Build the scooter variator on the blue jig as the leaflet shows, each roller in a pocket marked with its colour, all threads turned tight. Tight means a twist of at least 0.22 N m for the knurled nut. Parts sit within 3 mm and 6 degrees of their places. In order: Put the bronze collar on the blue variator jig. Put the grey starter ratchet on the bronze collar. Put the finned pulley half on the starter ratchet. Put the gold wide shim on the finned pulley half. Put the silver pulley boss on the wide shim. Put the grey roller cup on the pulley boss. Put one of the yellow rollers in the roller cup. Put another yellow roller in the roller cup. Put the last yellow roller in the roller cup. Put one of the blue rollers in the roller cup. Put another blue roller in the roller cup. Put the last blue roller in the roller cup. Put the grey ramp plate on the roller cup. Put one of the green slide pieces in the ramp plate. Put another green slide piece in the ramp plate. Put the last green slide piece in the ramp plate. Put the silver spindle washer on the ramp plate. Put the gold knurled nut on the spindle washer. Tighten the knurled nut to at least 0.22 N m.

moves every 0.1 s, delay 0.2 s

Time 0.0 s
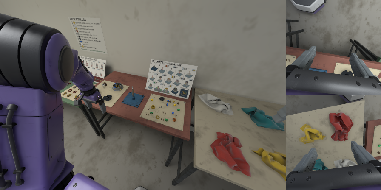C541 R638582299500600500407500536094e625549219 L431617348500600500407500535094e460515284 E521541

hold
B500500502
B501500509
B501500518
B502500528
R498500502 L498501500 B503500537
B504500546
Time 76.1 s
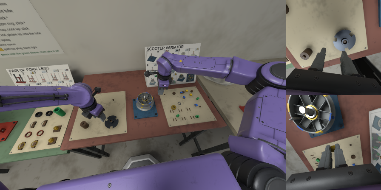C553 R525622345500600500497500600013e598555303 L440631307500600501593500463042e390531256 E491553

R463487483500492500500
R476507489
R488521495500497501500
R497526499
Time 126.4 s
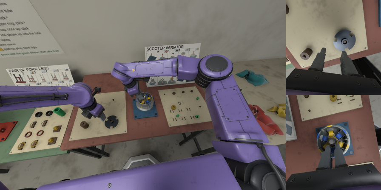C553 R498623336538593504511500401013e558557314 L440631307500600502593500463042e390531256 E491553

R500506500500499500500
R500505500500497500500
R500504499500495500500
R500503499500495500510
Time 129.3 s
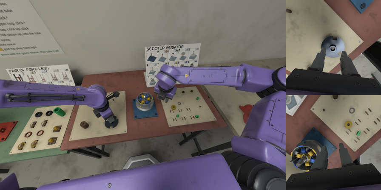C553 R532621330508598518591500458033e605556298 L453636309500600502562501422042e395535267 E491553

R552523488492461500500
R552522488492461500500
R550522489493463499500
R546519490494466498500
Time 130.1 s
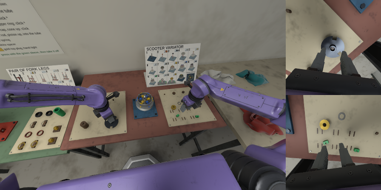C553 R565635322498600503591501542033e629573267 L453636309500600502562501422042e395535268 E491553

R508503499
R503501500499498499500
hold
hold
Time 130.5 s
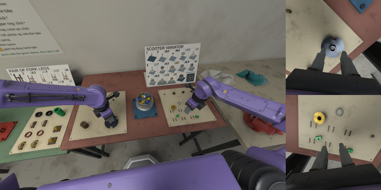C553 R570637321500600500585500553033e630576263 L453636309500600502562501422042e395535268 E491553

hold
L499505499
L498511499
L497521498499501500500
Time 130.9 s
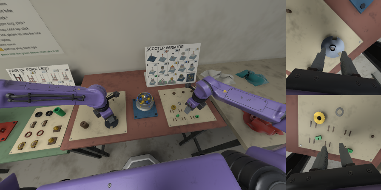C553 R570637321500600500584500554033e630576263 L453636309500600502562501422042e395535268 E491553

L496528499
L496528499499500500500
L498523500e501512511
L499514500e500509507
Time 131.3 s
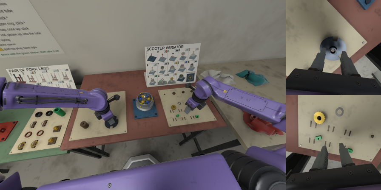C553 R570637321500600500585500553033e630575263 L452643308500600501562500421042e395537270 E491553

L500507499
L500502500500500500500
hold
L500500500500500500460
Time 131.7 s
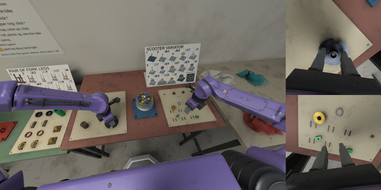C553 R570637321500600500585500553033e630575263 L451648308500600500562500422042e396541273 E491553

L500500500500500500460
L500500500500500500470
hold
hold
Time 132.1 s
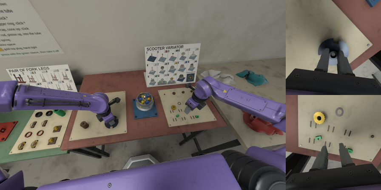C553 R570637321500600500585500553033e630575263 L451648308500600500562500422025e396541273 E491553

hold
L500491500
L500481500
L500469500
L502464500
L512464505500501500500
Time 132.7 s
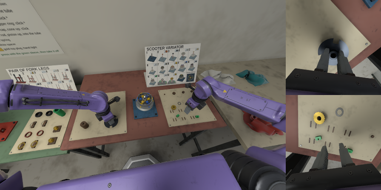C553 R570637321500600500585500553033e630575263 L451645308500600500562500422025e395540272 E491553

L524468513500502501500
L537470521499503501500
L546470526500504500500
L551469528500505499500
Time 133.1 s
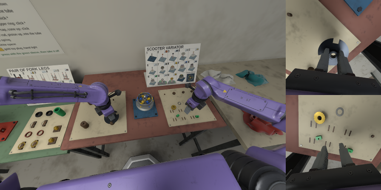C553 R570637321500600500585500553033e631576263 L456633311500600500561501421025e397534269 E491553

L552469528500505499500
L552470528500504500500
L552471529500504500500
L552474529501504499500
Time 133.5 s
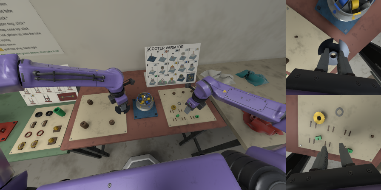C553 R570637321500600500585500553033e630575263 L473622320500600499556500417025e410531276 E491553

L550479527501504499500
L546487525501504499500
L542495523
L532499518501503500500
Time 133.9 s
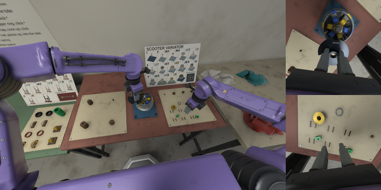C553 R570637321500600500585500553033e630575263 L491613330500600500552500415025e425532282 E491553

L522501513
L511500507
hold
hold
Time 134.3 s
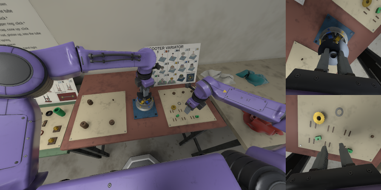C553 R570638321500600500585500553033e630575263 L502613336499600500550500413025e437536287 E491553

hold
hold
L500502500
L499504500
L499508500
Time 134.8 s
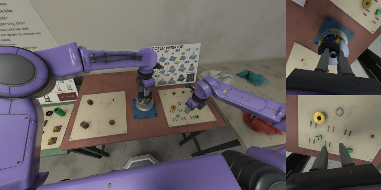C553 R570637321500600500585500553033e630575263 L503613337500600500550500413025e439536287 E491553

L499510500
L500517500
L500522500
L500525500
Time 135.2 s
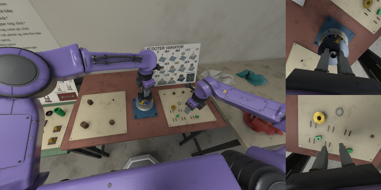C553 R570637321500600500585500553033e630576263 L503615337500600500550500413025e439537288 E491553

L500522500
L500515500
hold
hold
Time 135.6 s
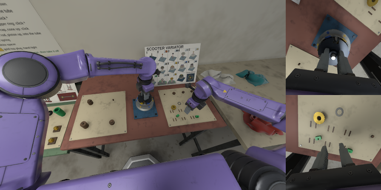C553 R570637321500600500585500553033e630576263 L503623337500600500550500413025e439540289 E491553

hold
R497501499 L499500500500499500510
R493502499 L499500500500499500509
R485505498
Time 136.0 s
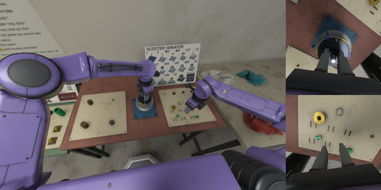C553 R570637321500600500585500553033e630576263 L503625337500600500550501413025e440541290 E491553

R478508497 L500498500
R473510496 L500489500e497498499
R473510496 L499478500
R478508497 L493469498500499500500
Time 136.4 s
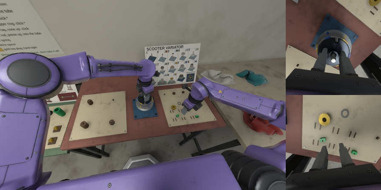C553 R565640321500600500584500553033e629574267 L503625337500600500550501414034e439541290 E491553

R485506497 L483468494500497500500
R492502498 L467477489500493500500
L453488484500490500500
L443496482499488500500
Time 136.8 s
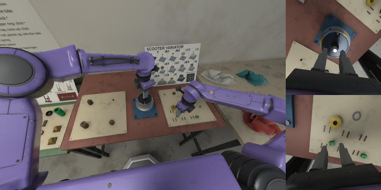C553 R558642319500600499585500553033e626571274 L499615336500600501552501415034e436537288 E491553

L440499481499487500500
L439499481499487500500
L440499480499487500500
R500500500 L440499480499487500500
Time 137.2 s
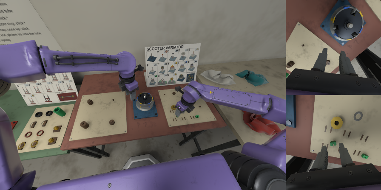C553 R557642319500600500585500553033e626570274 L481613330500600501564501423034e421531280 E491553

L440499480499487501500
L440499481499487501500
L441499481499487501500
L445500482499488500500
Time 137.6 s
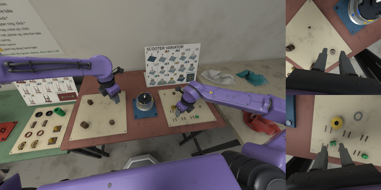C553 R557642319500600500585500553033e626570275 L460613323500600501575500434034e405528270 E491553

L451500484499490500500e467509467
R500500500 L459500487500492501500e473510473
L467500490500493501500e480508478
L477500493499495501500
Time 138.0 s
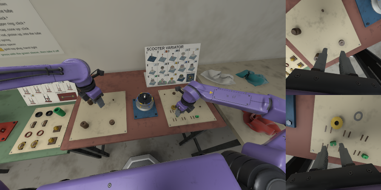C553 R557642319500600500585500553033e626570275 L441612317501600500583499445034e392529257 E491553

L485501495499496501500
L492500497
hold
L499500500500500500500
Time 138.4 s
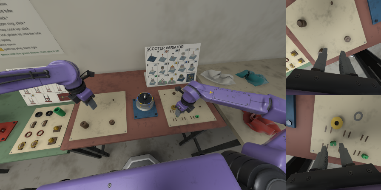C553 R557642319500600500585500553033e626570275 L433612315500600500587500450034e386531251 E491553

L500500500
hold
R500501500
R500508500
R500516500501501500500
R500522500
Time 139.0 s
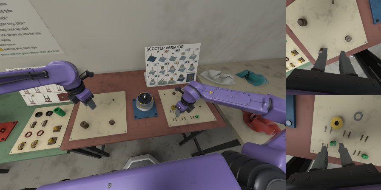C553 R557642319500600500585500553033e626570275 L433612315500600500587500450034e386531250 E491553

R499522500
R499516500
R500509500
hold
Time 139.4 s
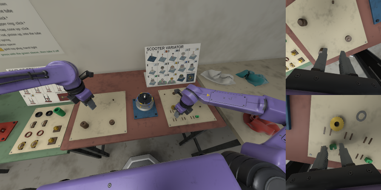C553 R557649319500600500585500553033e625571276 L433612315500600500587500450034e386531250 E491553

hold
hold
R499500500500500500467
hold
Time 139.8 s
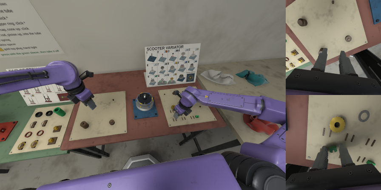C553 R557651320500600500585500553033e625572277 L433612315500600500587500450034e386532250 E491553

hold
hold
hold
hold
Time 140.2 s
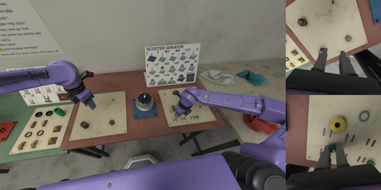C553 R557651320500600500585500553018e625571277 L433612315500600500587500450034e386531250 E491553

R500488500
R499476500
R491467501500503500500e499495501
R481466502499506499500e492489514
R467467505499510499500e482483529
R456467508500513500500e474478537
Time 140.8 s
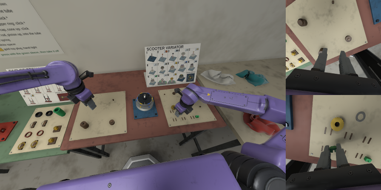C553 R556645320500600501585500552018e626571276 L433612315500600500587500450034e386531250 E491553

R449468509500515500500e468478541
R447468509500516501500
R447468508500516501500
R447468508500516501500
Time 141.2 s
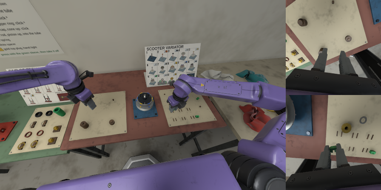C553 R543633322501600500592499539018e618564287 L433612314500600500587500450034e386531250 E491553

R446470509500516501500
R445474509500516501500
R445482509500516500500
R447491508500515500500
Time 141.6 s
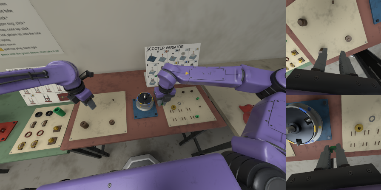C553 R524622325501600500598499521018e603557300 L433612315500600500587500450034e386531250 E491553

R459499507501512500500
R474503505501508501500
R489506503
R497506501
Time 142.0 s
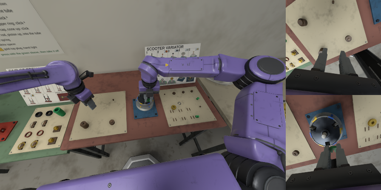C553 R506617327501600500600499503018e587553308 L433612315500600500587500450034e386531250 E491553

hold
R500502500
R500501500
hold
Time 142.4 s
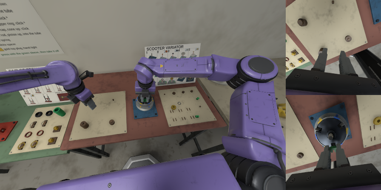C553 R503619328500600500600500499018e584554310 L433612315500600500587500450034e386531250 E491553

hold
hold
R500501500499500500500
R500503500
R500505500
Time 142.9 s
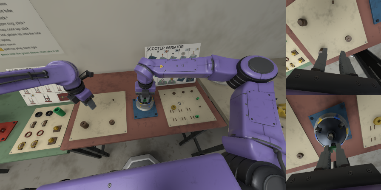C553 R503619328500600500600500499018e584555310 L433612315500600500587500450034e386531250 E491553

R501506500
R501507500
R500507499
R500507499
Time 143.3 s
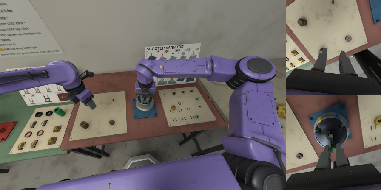C553 R503621328500600499600500499018e584555310 L433612315500600500587500450034e386531250 E491553

R500506499
R500505500
R500504500
R500503500
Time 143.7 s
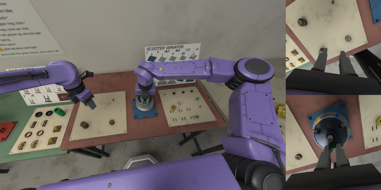C553 R503623328500600499600500499018e584556310 L433612315500600500587500450034e386531250 E491553

hold
R500502499
hold
hold
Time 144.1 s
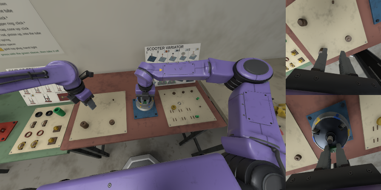C553 R503624328500600499600500499018e584557310 L433612315500600500587500450034e386531250 E491553

R501500500500499500500
R501500500500497500500
R502500500500495500500
R502500501500494500500
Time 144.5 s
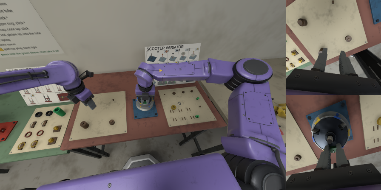C553 R503625328500600499600500500018e584557310 L433612315500600500587500450034e386531250 E491553

R503500501500493500500
R502500501500493500500
R502500500500493500500
R502499500500494500500
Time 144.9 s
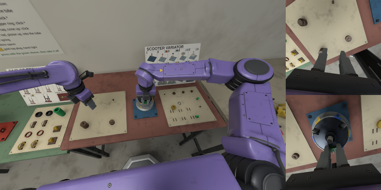C553 R504625328500600499600500506018e585557310 L433612315500600500587500450034e386531250 E491553

R502499500500495500500
hold
R501500500500498500510
R500500500500499500508
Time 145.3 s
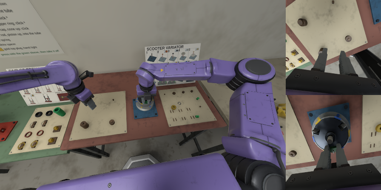C553 R504625328500600499599500514018e585557310 L433612315500600500587500450034e386531250 E491553

R500500500
hold
hold
hold
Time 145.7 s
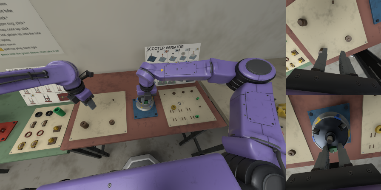C553 R504625328500600499599500516026e585557310 L433612315500600500587500450034e386531250 E491553

hold
R500492500
R502485500
R509482499500501500500
R520486497500501500507
R537494495500502500500
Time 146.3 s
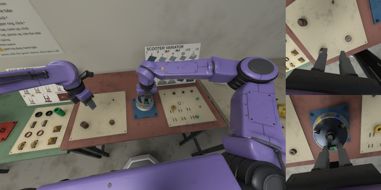C553 R505622328500600499599500516026e586556309 L433612314500600500587500450034e386531250 E491553

R552500493500502500500
R561507492
R563512492500502500500
R561517492499502499500
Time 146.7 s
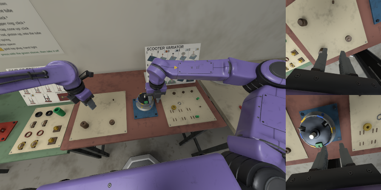C553 R518620327500600500599500513033e596555304 L433612315500600500587500450034e386531250 E491553

R560519492500503499500
R560521492499503499500
R561521492500503499500
R562522491
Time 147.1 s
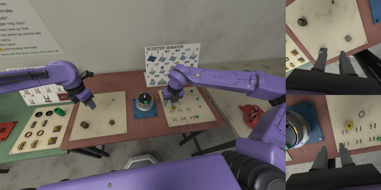C553 R539625324499600500599501511033e613560291 L433612315500600500587500450034e386532250 E491553

R562521491500502499500
R561521492500502499500
R560521492500503499500
R556520493
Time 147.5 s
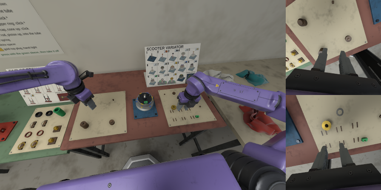C553 R561632321499600500600501508033e627569273 L433612315500600500587500450034e386532250 E491553

R552519493500502499500
R544516494500502499500e504517463
R535513496
R525508497
